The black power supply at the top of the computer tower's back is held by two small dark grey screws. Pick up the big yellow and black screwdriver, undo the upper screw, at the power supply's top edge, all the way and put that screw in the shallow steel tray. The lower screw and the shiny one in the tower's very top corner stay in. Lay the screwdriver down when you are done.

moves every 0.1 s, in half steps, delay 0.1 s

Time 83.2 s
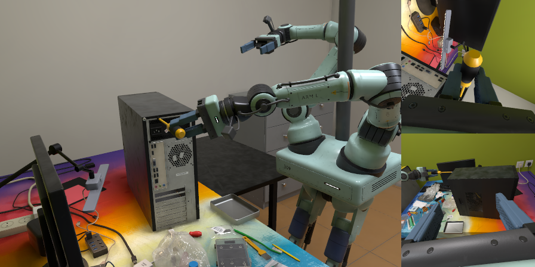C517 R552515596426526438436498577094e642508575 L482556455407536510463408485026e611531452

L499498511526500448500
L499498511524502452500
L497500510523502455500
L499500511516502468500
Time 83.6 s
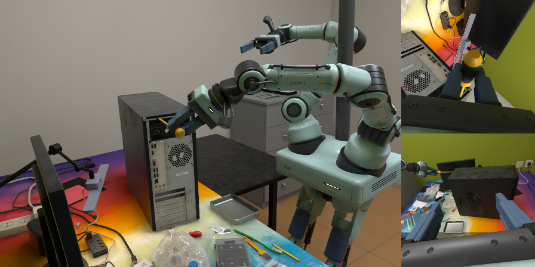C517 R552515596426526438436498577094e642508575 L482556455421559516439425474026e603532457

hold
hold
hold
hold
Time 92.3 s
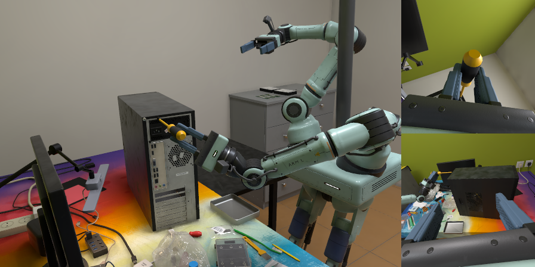C517 R552515596426526438436498577094e642508575 L482556455412454512548415521026e603555445

L499498511528502440500
L499500511529502438500
L499500511529502438500
L499500511529502438500
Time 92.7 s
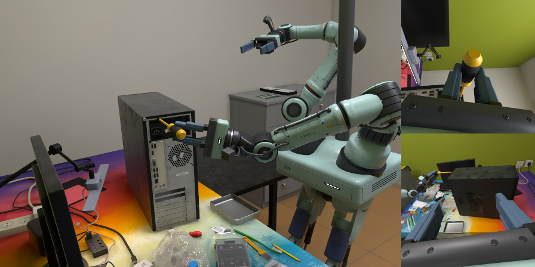C517 R552515596426526438436498577094e642508575 L482556455402480508521403510026e610540447

L499500511528502440500
L499500511530502441500
L499500511530502441500
L499500511529500443500
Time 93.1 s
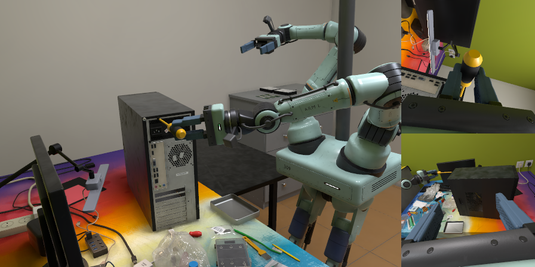C517 R552515596426526438436498577094e642508575 L482556455402517508483402494026e613531451

L499498511528500445500
L501498512525500446500
L499498511526500448500
L499500511524502452500
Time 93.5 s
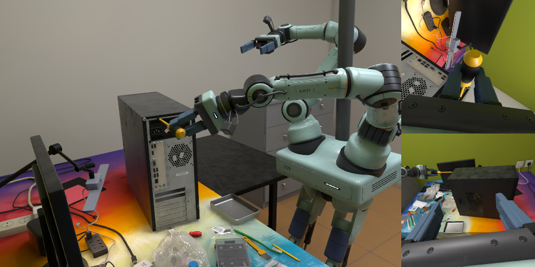C517 R552515596426526438436498577094e642508575 L482556455410542511456412482026e608532453

L499500511523500455500
L499500511516500468500
hold
L499500511505500494500
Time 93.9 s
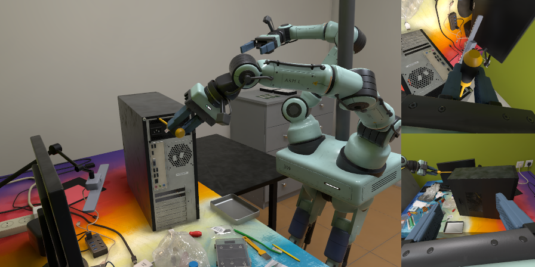C517 R552515596426526438436498577094e642508575 L482556455426565518433431472026e597535460

hold
hold
hold
L499500502
L501502494499500502500
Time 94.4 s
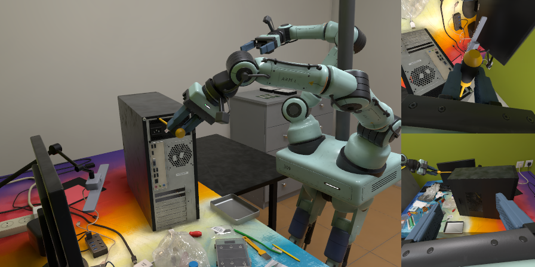C517 R552515596426526438436498577094e642508575 L482556455428567519431434470026e595536461

L502502492494500517500
L505502494485500533500
L507500499477500549500
L506498501473500558500
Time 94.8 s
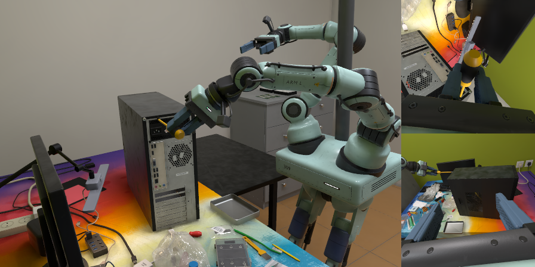C517 R551515596426526438436498577094e642508575 L481556454423562517436428472026e599535458

L503496504470500563500
L501496503471500566500
L502496501470500568500
L502496501468500571500e512514486
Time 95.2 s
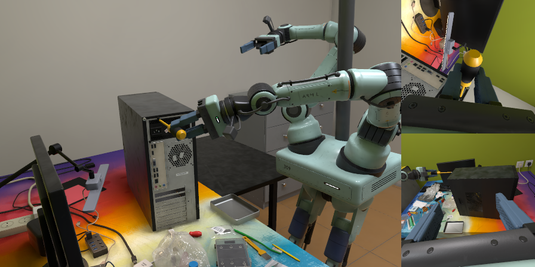C517 R552515596426526438436498577094e642508575 L482556454405530509469406487026e612531452

L500496500467500573500
L500498500467500573500
L499496497467500573500
L500496500467500573500
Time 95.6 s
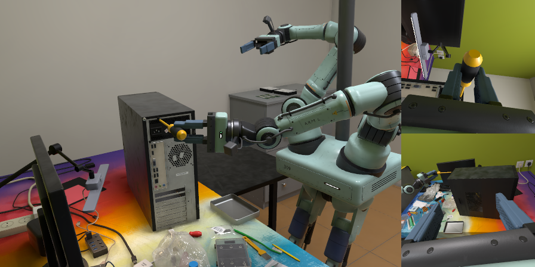C517 R552515596426526438436498577094e642508575 L482556454401491507509401504026e612536449

L500496500468500571500
L500498500469500570500
L501498503470500568500
L499498502471502566500
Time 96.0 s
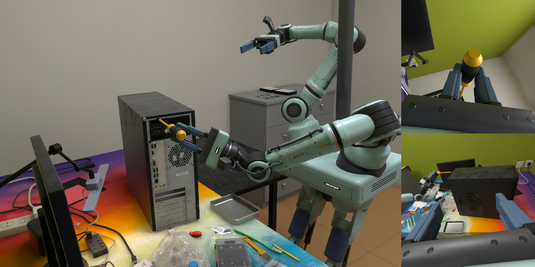C517 R552515596426526438436498577094e642508575 L482556454410458511543412519026e605552445

L499498502474502561500
L498498504475502554500
L497500510484500537500
L497502514
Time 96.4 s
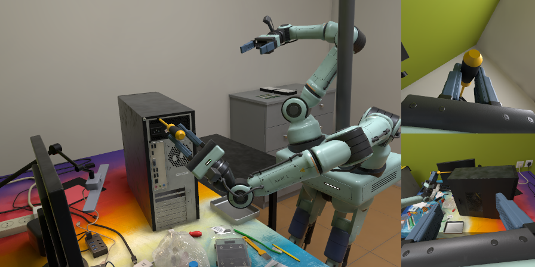C517 R552515596426526438436498577094e642508575 L482555454430431520571437530026e593569449

L498502513504500493500
L499502511511500474500e540462469
L499500511518500460500
L497500510520502452500
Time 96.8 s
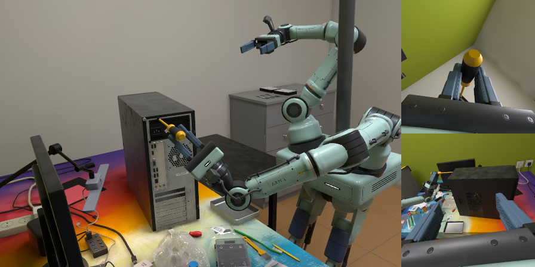C517 R552515596426526438436498577094e642508575 L482556455433429520573440531026e591571450

L497500510522502448500
L497498510524504445500
L497498510525502443500
L497498510525504441500
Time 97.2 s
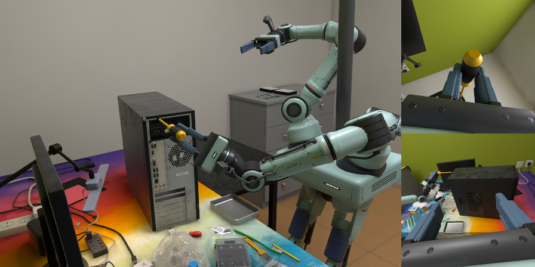C517 R552515596426526438436498577094e642508575 L482556455414451512550416522026e601559445

L497498510527504442500
L497500510528504440500
L499498511528502440500
L500498509528502440500
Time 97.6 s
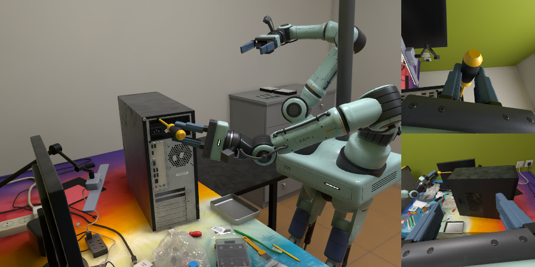C517 R552515596426526438436498577094e642508575 L482556455403476508524404511026e609544446

L500498509528502440500
L500500509528502440500
L500500509528502440500
L501500512530500441500
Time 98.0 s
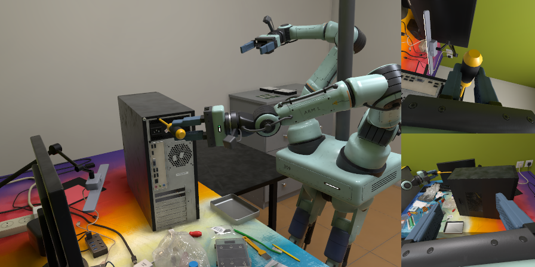C517 R552515596426526438436498577094e642508575 L482556455401513508486401495026e613532450

L501500512529500443500e476490521
L501498512528500445500
L501498512527500447500
L499498511526502448500
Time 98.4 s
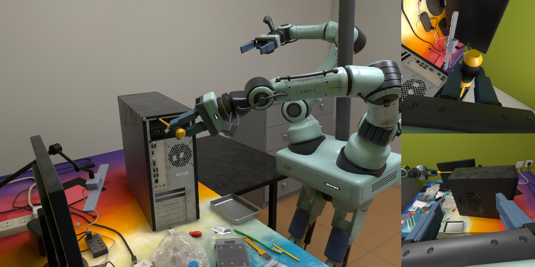C517 R552515596426526438436498577094e642508575 L482556455410543511456412482026e610530453

L499498511524502452500
L497500510522502457500
L499500511515500470500
L499500511511500483500
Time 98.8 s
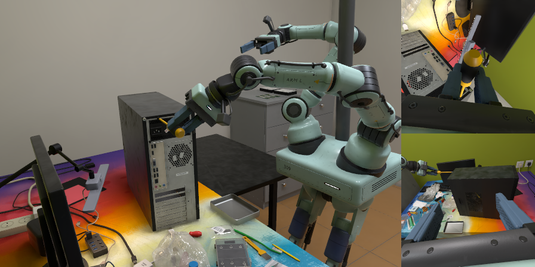C517 R552515596426526438436498577094e642508575 L482556455425564518434430473026e599533459

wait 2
L499498511
hold
L499500506
L501502498
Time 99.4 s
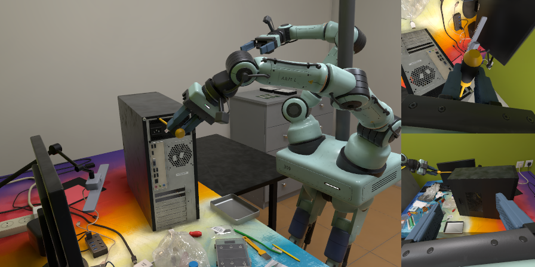C517 R552515596426526438436498577094e642508575 L482556455428567519431434471026e595535462

L503502495498500508500
L505502494490498524500
L508498497482498540500
L509498500476498553500
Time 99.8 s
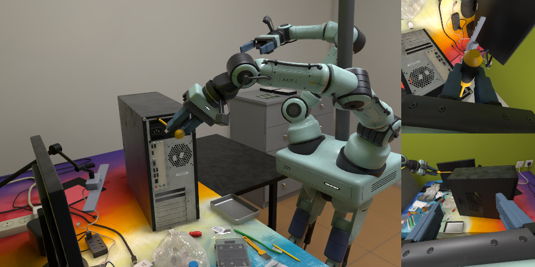C517 R551515596426526438436498577094e642508575 L482556454425564518434431471026e597534460

L505498503472498560500
L504498502470498563500
L501496503468498567500
L502496501467500569500
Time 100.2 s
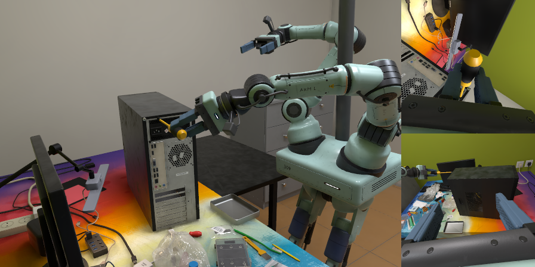C517 R552515596426526438436498577094e642508575 L483556454410543510456413480026e611529454

L502496501468500571500
L502496501467500573500
L500498500467500573500
L498496499466500572500
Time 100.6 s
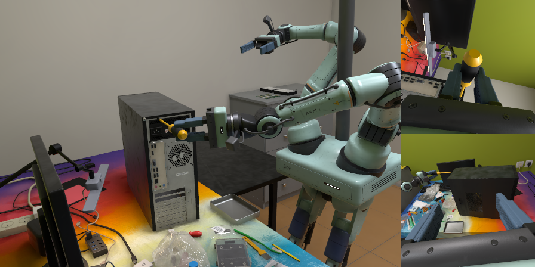C517 R552515596426526438436498577094e642508575 L483556455400502505498400499026e613532450

L498498499466500572500
L498498499468500571500
L500498500469502570500
L500498500471502566500
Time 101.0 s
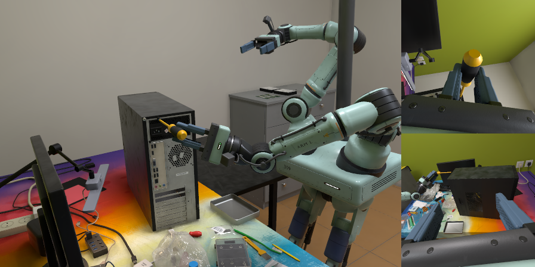C517 R552515596426526438436498577094e642508575 L482556454406468508533407516026e606548446

L500498500471502562500
L497498501475502559500
L496498507478502547500
L496502512486502531500
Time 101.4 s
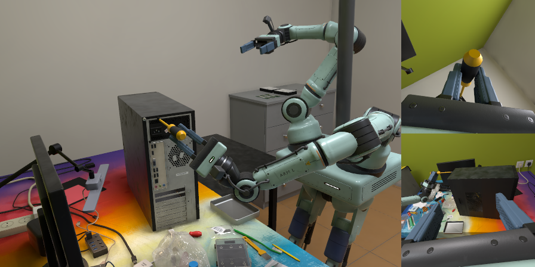C517 R552515596426526438436498577094e642508575 L482555454424437517565429528026e594565449

L497502514496500507500
L500502509507500486500
L499500511515500467500
L497500510518502455500e559430463
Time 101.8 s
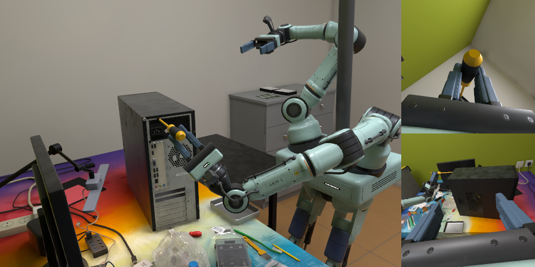C517 R552515596426526438436498577094e642508575 L482556455434428521575442532026e590571452

L497498510521502450500
L497498510522502448500
L497498510524502445500
L497498510525504443500
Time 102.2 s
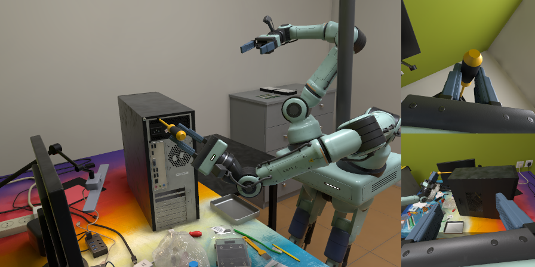C517 R552515596426526438436498577094e642508575 L482556455420442514560424526026e599559446

L497498510527504442500
L498500508527504442500
L498500508528502440500
L500498509528502440500
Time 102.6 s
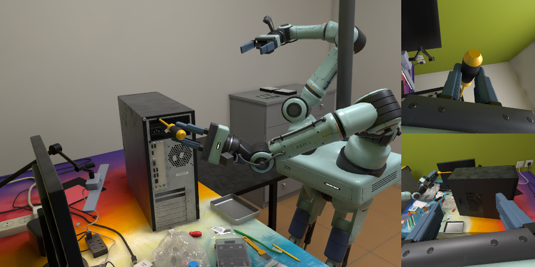C517 R552515596426526438436498577094e642508575 L482556455404472508529405513026e607544446

L500498509529502438500
L499498511529502438500
L499498511528502440500
L499500511530500441500
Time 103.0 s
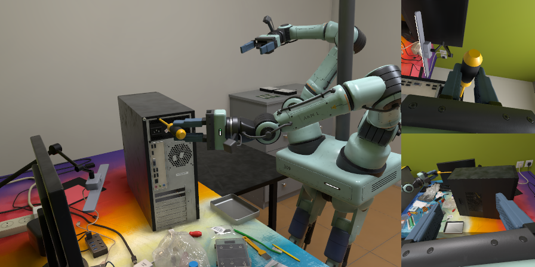C517 R552515596426526438436498577094e642508575 L482556455400505507495400499026e612532451

L499500511529500443500
L499500511529500443500
L499500511527500447500
L499500511526502448500
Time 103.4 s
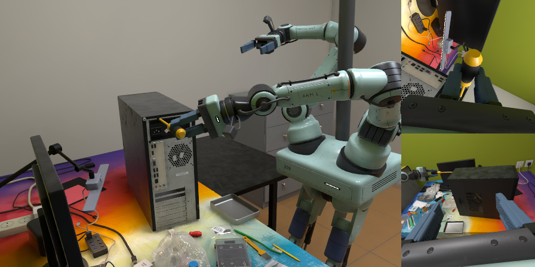C517 R552515596426526438436498577094e642508575 L482556455406532509467407486026e611531452

L499500511525502450500
L498498508524502452500
L499498511520500461500
hold
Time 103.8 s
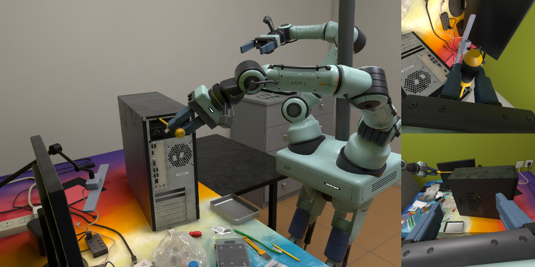C517 R552515596426526438436498577094e642508575 L482556455419557515441423475026e601534457

hold
hold
hold
L499500511503502499500
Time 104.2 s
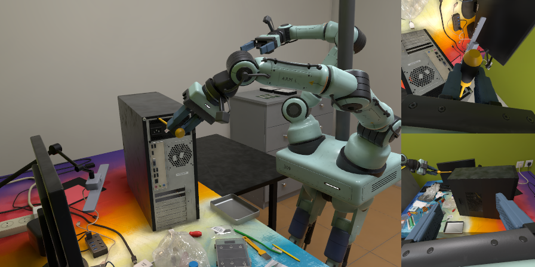C517 R552515596426526438436498577094e642508575 L482556455427566518432433470026e595535461

hold
hold
L501502503
L503502495499500502500
L504502493492500516500
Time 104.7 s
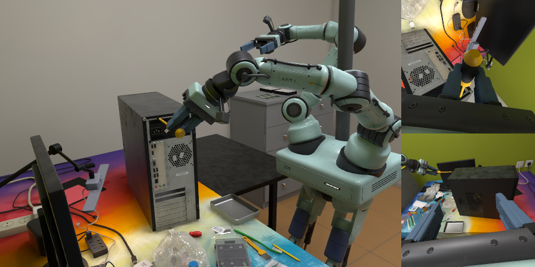C517 R552515596426526438436498577094e642508575 L482556455428566519431434470026e595536461

L505500494484500532500
L507500499477500549500
L506498501475500557500
L504498502473500562500
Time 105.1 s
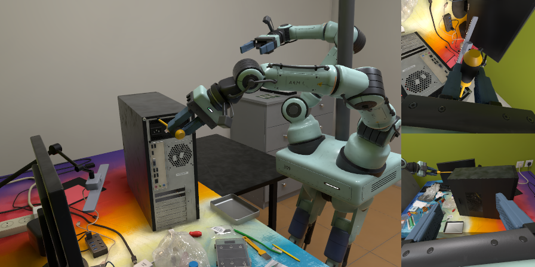C517 R552515596426526438436498577094e642508575 L482556454419557514442423475026e603533456

L502496501471500566500
L500498500469500570500
L500496500468500571500e510510489
L499496502467500573500
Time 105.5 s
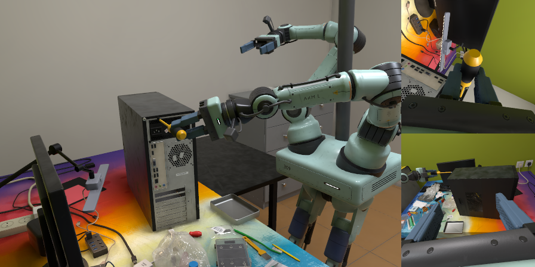C517 R552515596426526438436498577094e642508575 L482556454404525508474404489026e613531451

L499496502467500573500
L500498500467500573500
L501498498467500573500
L501496498468500571500
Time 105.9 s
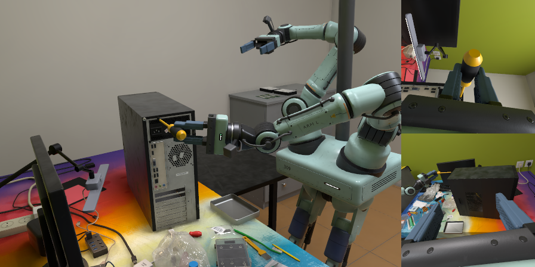C517 R552515596426526438436498577094e642508575 L482556454401491507509401504026e610538448

L500498500469500570500
L501498503470500568500
L501498503472500564500
L499498502474500561500
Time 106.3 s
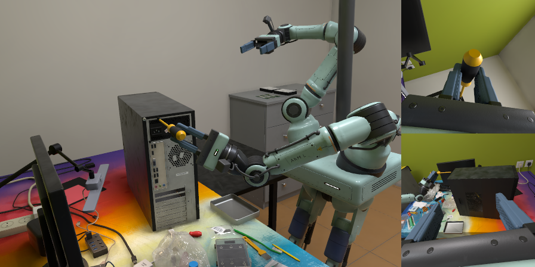C517 R552515596426526438436498577094e642508575 L482556454414450513552417522026e601556446

L498498504476500555500
L497500510483500538500
L497502514491500518500
L499500511504500493500e515492488
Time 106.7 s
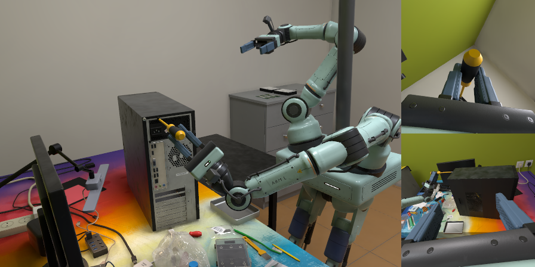C517 R551515596426526438436498577094e642508575 L482556455434428521575442532026e590571452

L500500509512500472500
L500500509518502460500
L498500508520502452500
L498500508522502448500
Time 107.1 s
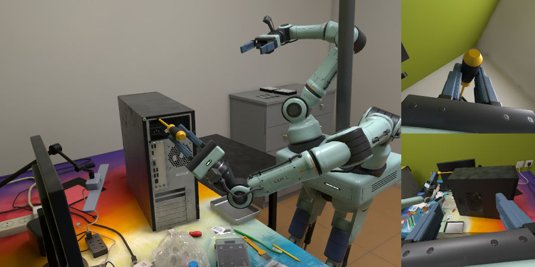C517 R552515596426526438436498577094e642508575 L482556455428433518569434530026e594568448

L498498508523504446500
L498498508524504445500
L498498508526504444500
L498498508527502442500
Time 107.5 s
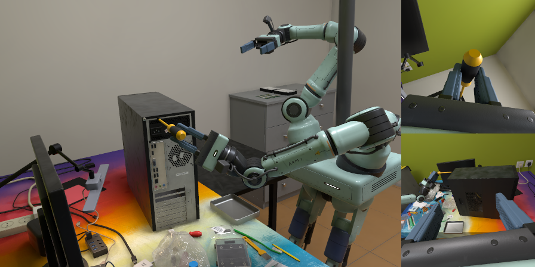C517 R552515596426526438436498577094e642508575 L482556455412454511547414521026e603554445

L500498509528502440500
L500498509529502438500
L500500509529502438500
L500500509529502438500
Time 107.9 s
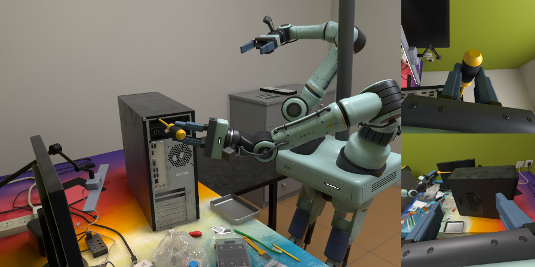C517 R552515596426526438436498577094e642508575 L482556455401484506516402507026e610539448

L500500509528502440500
L500500509528502440500
L502500510530502441500
L502500510529500443500
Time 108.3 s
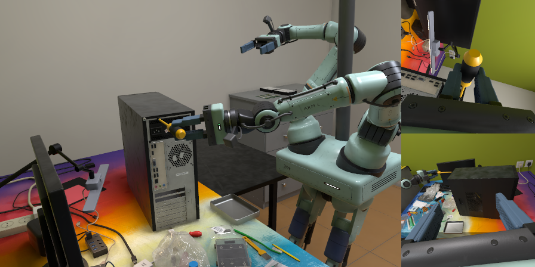C517 R552515596426526438436498577094e642508575 L482556455402517507482402493026e613530452

L502498510528500445500
L502498510525502446500
L500498509526502448500
L500500509524502452500
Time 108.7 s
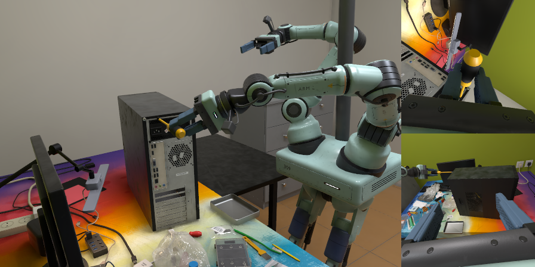C517 R552515596426526438436498577094e642508575 L482556455410543510456412481026e608530454

L500500509522500457500
L500500509515500470500
hold
hold
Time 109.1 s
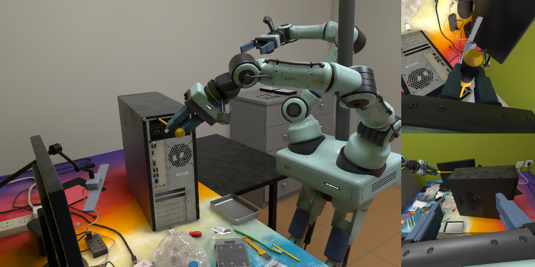C517 R552515596426526438436498577094e642508575 L482556455426565517433432471026e597534461

hold
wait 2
L502500501
L505502496501502503500
L505502494495500515500
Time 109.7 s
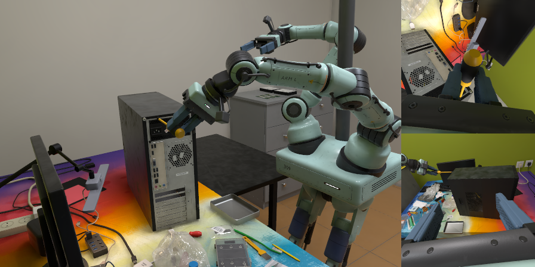C517 R552515596426526438436498577094e642508575 L482556455428567518431434470026e595535462

L507500495485500533500
L507498499477500549500
L505498503473500558500
L503498504471500562500
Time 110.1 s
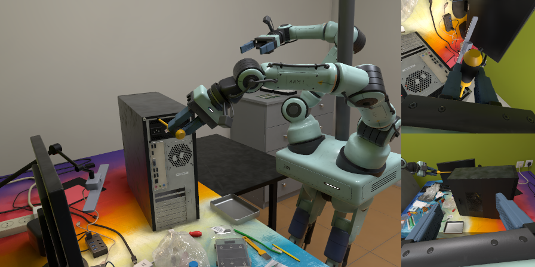C517 R551515596426526438436498577094e642508575 L482556454421559515439426473026e604532456

L501496503471498566500
L502496501470500568500
L503498499468500571500e511516483
L502496501467500573500
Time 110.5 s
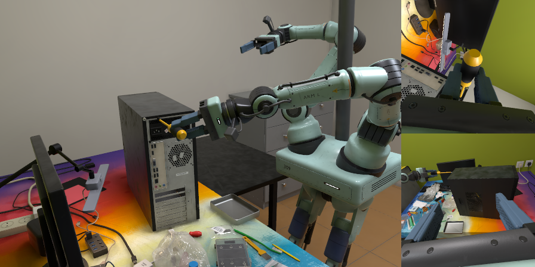C517 R552515596426526438436498577094e642508575 L482556454405530507469406487026e613529452

L500498500467500573500e478566469
L500496500467500573500
L498498499467500573500
L500496500467500573500
